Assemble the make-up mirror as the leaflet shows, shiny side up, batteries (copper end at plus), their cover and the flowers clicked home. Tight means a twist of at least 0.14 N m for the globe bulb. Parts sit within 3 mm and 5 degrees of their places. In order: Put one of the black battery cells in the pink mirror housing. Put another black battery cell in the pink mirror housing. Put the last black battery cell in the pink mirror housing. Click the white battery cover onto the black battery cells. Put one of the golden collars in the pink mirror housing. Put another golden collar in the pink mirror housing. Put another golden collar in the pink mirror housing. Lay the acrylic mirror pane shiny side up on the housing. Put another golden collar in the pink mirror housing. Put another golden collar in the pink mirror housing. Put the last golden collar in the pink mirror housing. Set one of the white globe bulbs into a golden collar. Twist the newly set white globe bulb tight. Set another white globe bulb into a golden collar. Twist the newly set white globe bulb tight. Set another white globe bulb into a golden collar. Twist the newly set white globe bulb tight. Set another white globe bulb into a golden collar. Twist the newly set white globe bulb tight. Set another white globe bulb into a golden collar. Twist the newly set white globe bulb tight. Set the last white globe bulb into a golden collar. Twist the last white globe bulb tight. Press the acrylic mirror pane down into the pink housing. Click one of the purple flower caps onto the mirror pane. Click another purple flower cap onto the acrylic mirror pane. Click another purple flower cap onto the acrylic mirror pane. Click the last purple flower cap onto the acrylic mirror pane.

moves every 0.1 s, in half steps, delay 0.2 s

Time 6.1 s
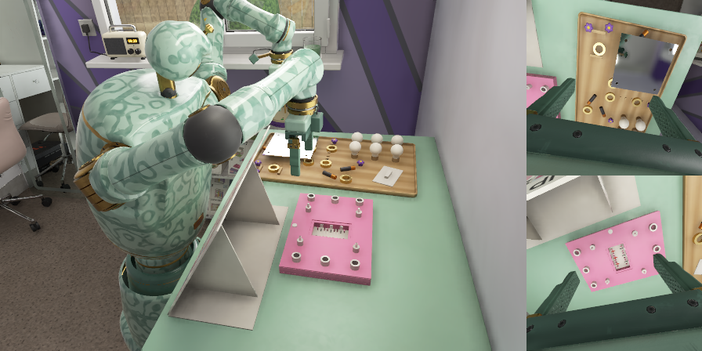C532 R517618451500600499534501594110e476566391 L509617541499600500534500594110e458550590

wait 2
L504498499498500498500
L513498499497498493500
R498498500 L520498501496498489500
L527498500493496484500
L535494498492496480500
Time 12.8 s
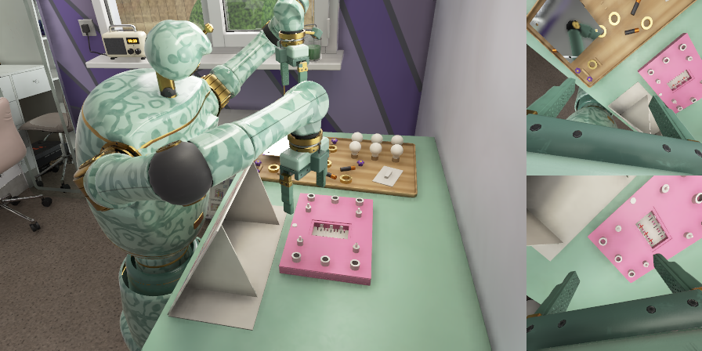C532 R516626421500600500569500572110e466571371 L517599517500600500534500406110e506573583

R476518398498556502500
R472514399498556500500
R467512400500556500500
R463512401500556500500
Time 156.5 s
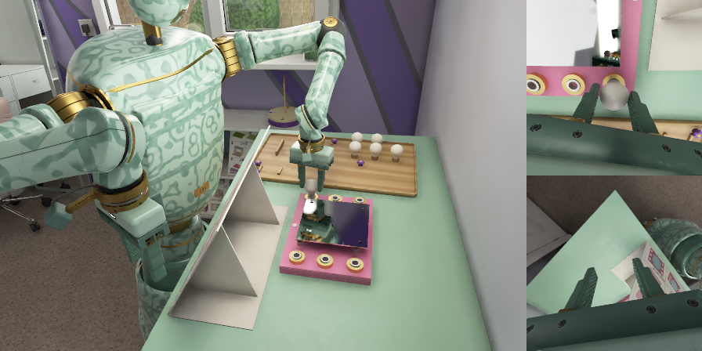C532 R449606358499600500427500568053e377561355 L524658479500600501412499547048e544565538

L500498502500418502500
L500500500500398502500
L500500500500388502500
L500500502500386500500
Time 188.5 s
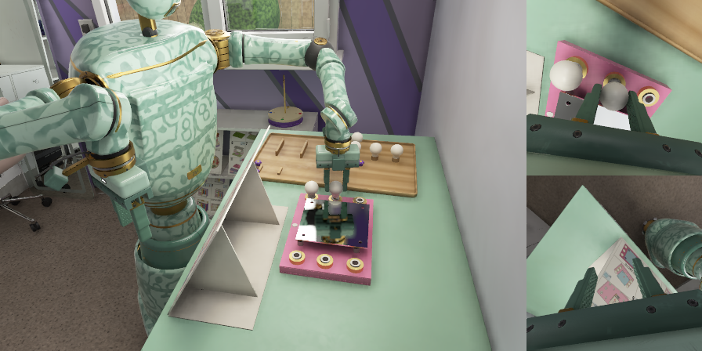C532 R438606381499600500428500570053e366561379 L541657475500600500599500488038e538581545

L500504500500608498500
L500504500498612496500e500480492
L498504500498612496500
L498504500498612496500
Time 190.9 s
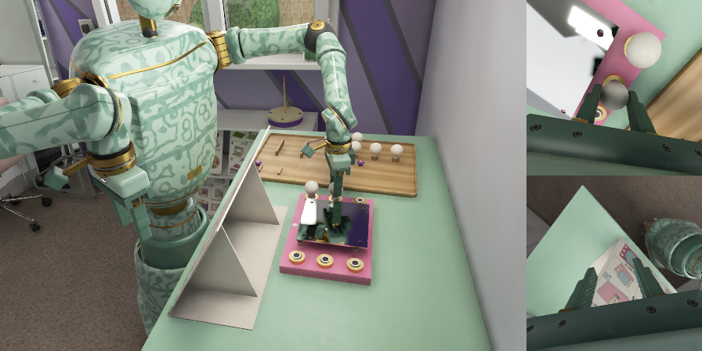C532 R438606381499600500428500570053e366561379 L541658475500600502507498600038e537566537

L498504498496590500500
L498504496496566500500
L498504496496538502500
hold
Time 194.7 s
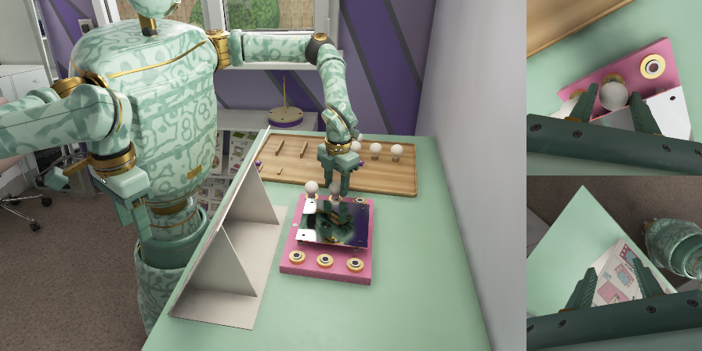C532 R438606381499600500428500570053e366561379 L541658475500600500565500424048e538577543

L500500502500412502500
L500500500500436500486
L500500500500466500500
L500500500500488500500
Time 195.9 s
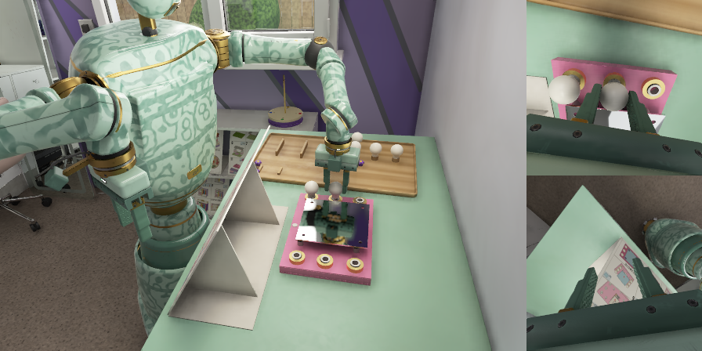C532 R438606381499600500428500570053e366561379 L541658475500600500593500463038e538580544

L498500500498612496500
L498498500498612496500
L498498498498610498500
L498498498498610498500
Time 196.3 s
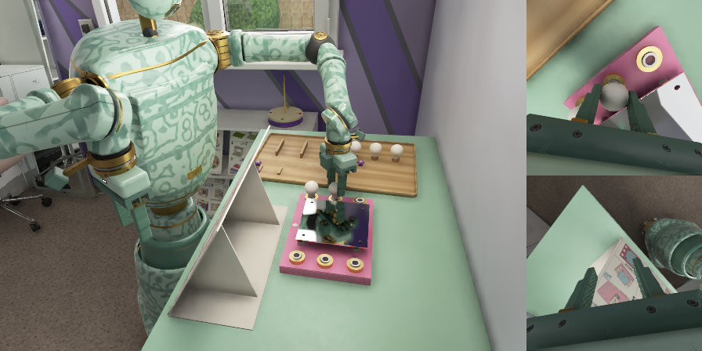C532 R438606381499600500428500570053e366561379 L541658475500600501529501404038e538576543

L498498500498610498500
L498498500498612498500
L498498500498612498500e498480494
L498498500498610498500
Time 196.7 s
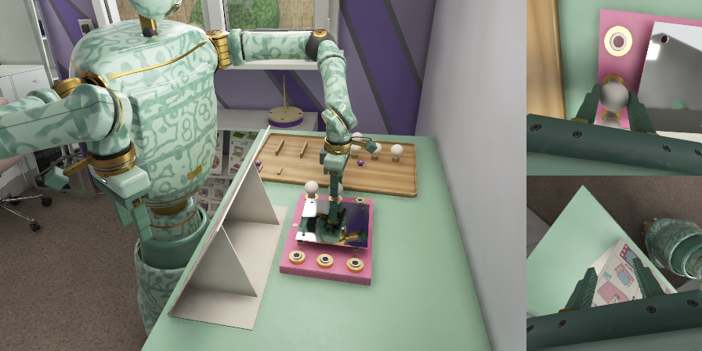C532 R438606381499600500428500570053e366561379 L541658475500600501452501412038e538574541

L498498500498610498500
L498498500500610498500
L498498500500610498500
L498498500500612498500
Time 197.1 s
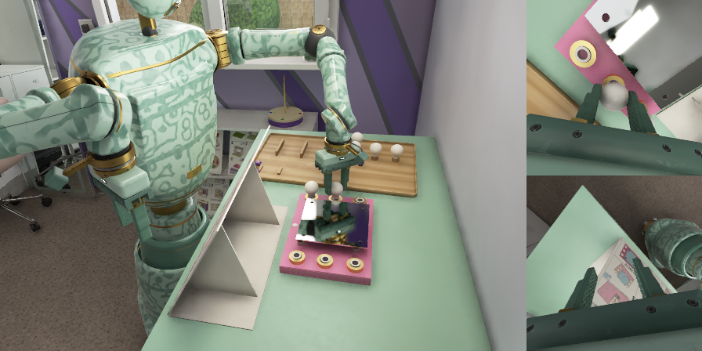C532 R438606381499600500428500570053e366561379 L541659475500600500403500474038e537571540

L498498500498612496500
L498498500498610496500
L498498500498610496500
L500498500498610496500
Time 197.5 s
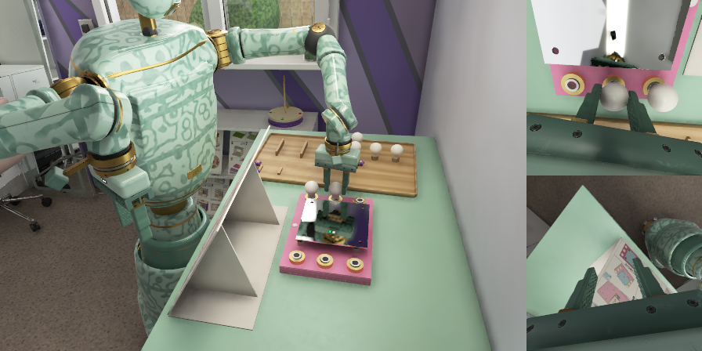C532 R438606381499600500428500570053e366561379 L541659475499600500414499552038e537569539

L500498500498610496500
L500498498498610496500
L500498498498612498500
L500498498498610498500
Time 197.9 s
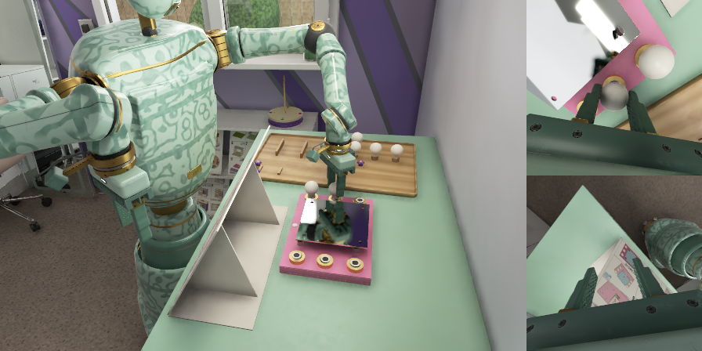C532 R438606381499600500428500570053e366561379 L541659475500600501477499597038e537567538

L500498498498610498500
L500498498498606498500
L500498498498588498500e498488496
L500498498498564498500
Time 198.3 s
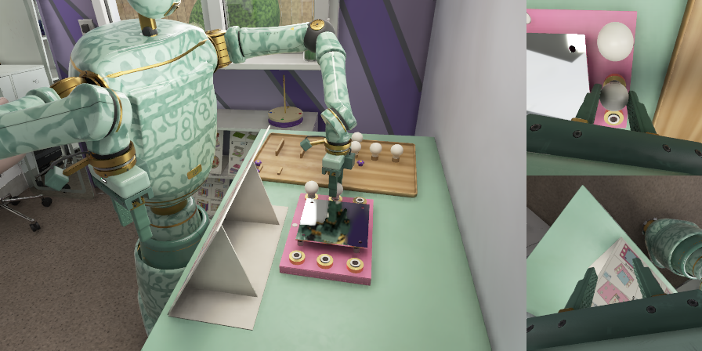C532 R438606381499600500428500570053e366561379 L541659475500600501546499589038e536566537

L498498496498536500500
hold
hold
hold
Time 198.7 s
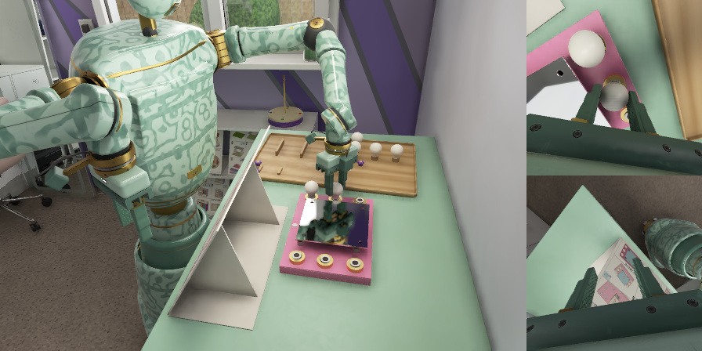C532 R438606381499600500428500570053e366561379 L541659476500600501583500556038e536565537

L498496496498500500510
L498496496498496500509
L500496500498476500500
L500498502500452500500
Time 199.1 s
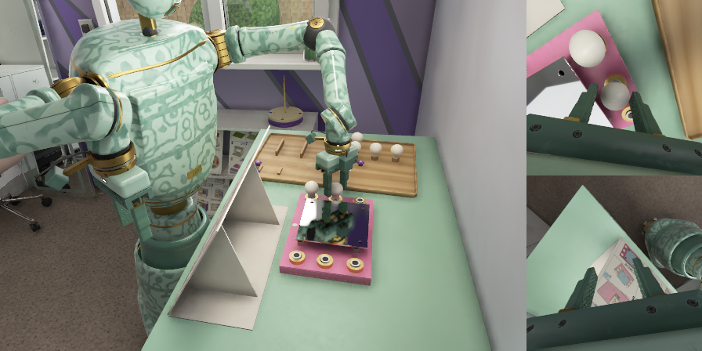C532 R438606381499600500428500570053e366561379 L541658475500600500583500556047e536564536

L500500502500424502500
L500500500500402502500
L500500500500392502500
L500498502500390502500
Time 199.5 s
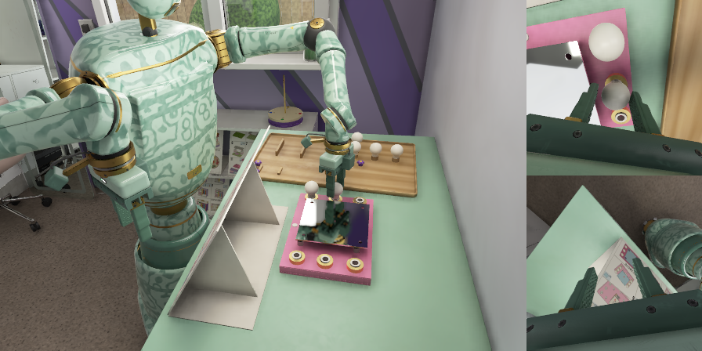C532 R438606381499600500428500570053e366561379 L541658475500600500553500585047e536565537

L500498502500390502500
L500498502500390502500
L500500500500392502500
L498500500500390502500
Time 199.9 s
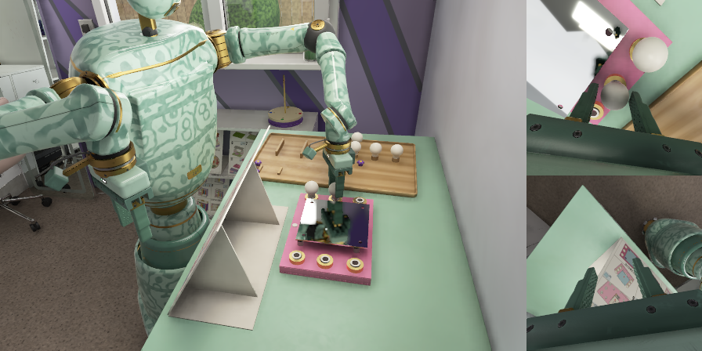C532 R438606381499600500428500570053e366561379 L541658475500600500476500597047e537566538

L498500500500390502500
L500498502500388502500
L500498502500388502500e502506506
L500500500500390502500
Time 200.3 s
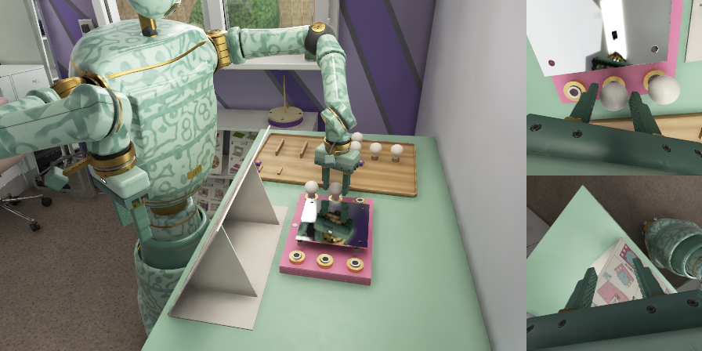C532 R438606381499600500428500570053e366561379 L541658475500600500414500550047e537568539

L500500500500390502500
L500498502500390502500
L498498502500390502500
L498500500502390502500
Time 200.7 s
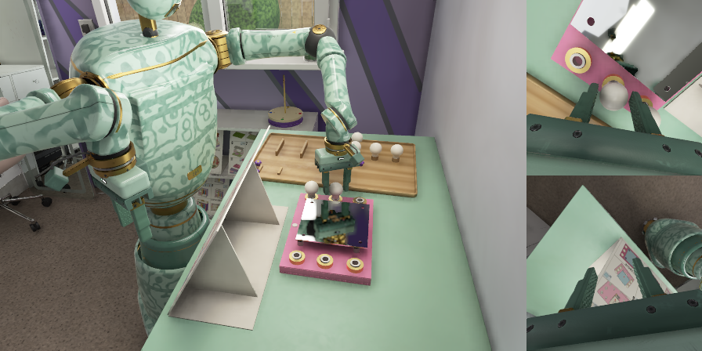C532 R438606381499600500428500570053e366561379 L541658475500600500402500482047e537570540

L500500500500390502500
L500500502500390502500e500506504
L500498502500390502500
L500498500502390502500
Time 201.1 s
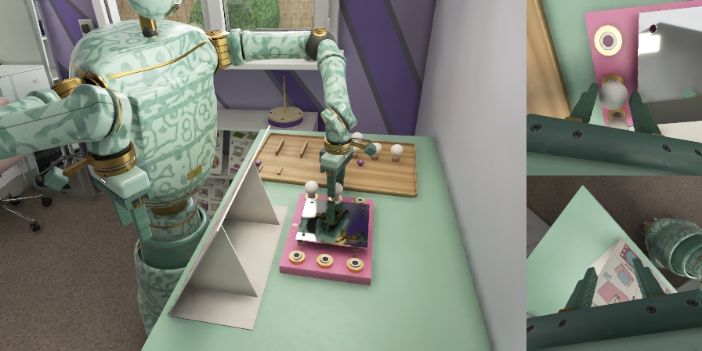C532 R438606381499600500428500570053e366561379 L541658475500600500444500417047e538573542

L500500500502390502500
L500500500500390502500
L498500502500390502500
L500498502500390502500
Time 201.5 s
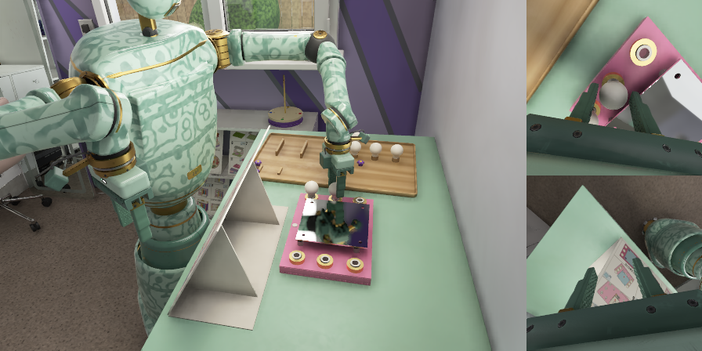C532 R438606381499600500428500570053e366561379 L541658475500600500531500405047e538575542

L500498502500390502500
L500500502500394502500
L500500502502412502500
L498500500502436502487
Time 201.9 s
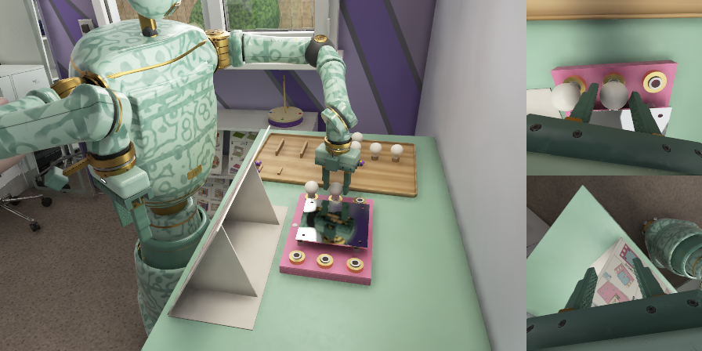C532 R438606381499600500428500570053e366561379 L541658475500600500590500455047e538579544

L498498498500466500500
L500500500
L500500500500498500500
L500500500500504500495
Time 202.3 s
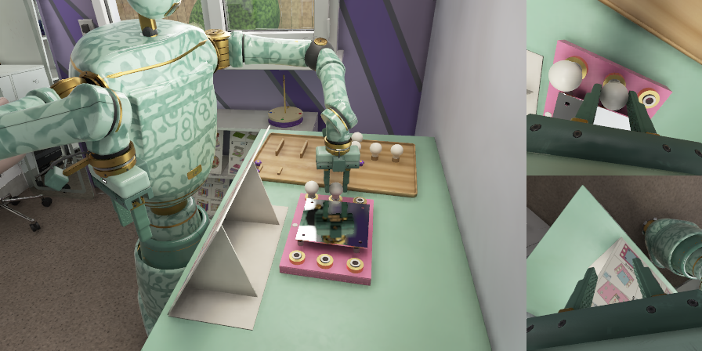C532 R438606381499600500428500570053e366561379 L541658475500600500600500493038e538581545

L500500500500522500500
L500500500498548498500
L498500500498576498500e502482496
L498500500500600498500
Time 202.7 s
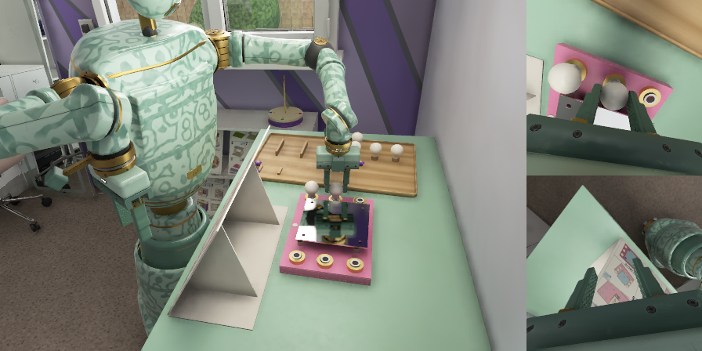C532 R438606381499600500428500570053e366561379 L541658475500600500599500483038e538581544

L498500500500610496500
L498500500498612496500
L498500498498614498500
L498500498498614498500
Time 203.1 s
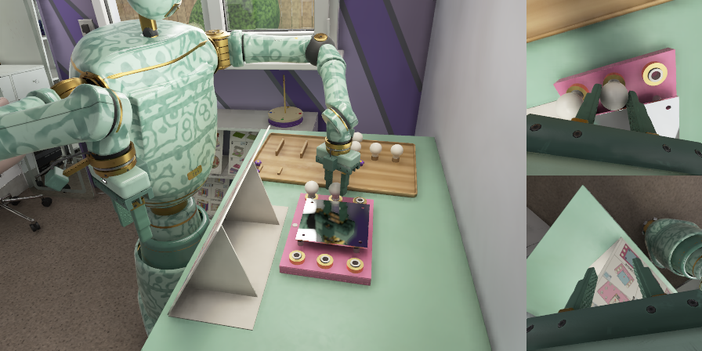C532 R438606381499600500428500570053e366561379 L541658475500600501563501423038e538577543

L496500500498612496500
L496500500498612498500
L496500500498612498500e500484494
L496498500498612500500
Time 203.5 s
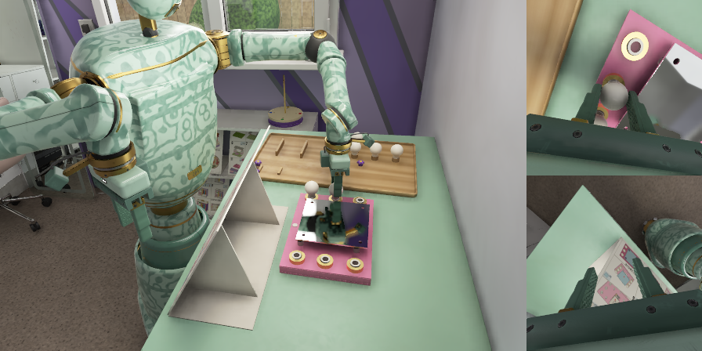C532 R438606381499600500428500570053e366561379 L541658475501600501486501401038e538575542

L496498500498612500500
L496498500498614498500
L498498500498614498500
L498498500500612498500
